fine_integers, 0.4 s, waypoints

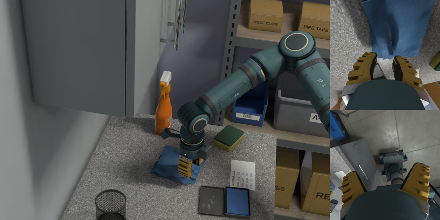R 459 75 248, 0 0 -100, 0 -100 0, 87. L 187 604 54, 11 -3 -99, 96 -26 11, 37. Camera -905 384 1058, 78 22 -59, 31 -95 5
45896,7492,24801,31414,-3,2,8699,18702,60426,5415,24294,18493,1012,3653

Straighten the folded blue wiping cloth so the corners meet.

45871,7488,24829,31415,-3,5,8699,18468,60371,5441,25955,16273,713,3452
